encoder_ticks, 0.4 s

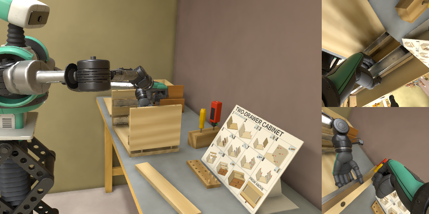R joints 104 37 -106 99 56 -33 50, 587 -3 255, 27 18 -95, 78 54 32, 0, tips 21 45 80, 17 48 125, 6 43 74, -10 40 66, -22 39 59. L joints 57 30 -53 68 103 -67 110, 582 24 173, 5 -100 0, -3 -1 100, 33, tips 15 -23 124, 21 -72 126, 4 -72 126, -12 -72 122, -28 -69 109. Torso joints 321. Base. Camera 202 -1263 646, 29 91 -30, 96 -29 5
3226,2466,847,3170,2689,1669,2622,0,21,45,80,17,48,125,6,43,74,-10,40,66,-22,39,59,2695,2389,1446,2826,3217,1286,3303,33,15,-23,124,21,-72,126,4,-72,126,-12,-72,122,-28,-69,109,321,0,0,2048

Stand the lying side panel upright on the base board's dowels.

3210,2468,848,3172,2662,1672,2637,0,21,45,80,18,47,125,6,43,74,-10,40,66,-22,39,59,2693,2391,1446,2830,3217,1286,3304,18,15,-64,107,20,-43,116,5,-57,121,-12,-65,120,-27,-65,108,321,0,0,2048
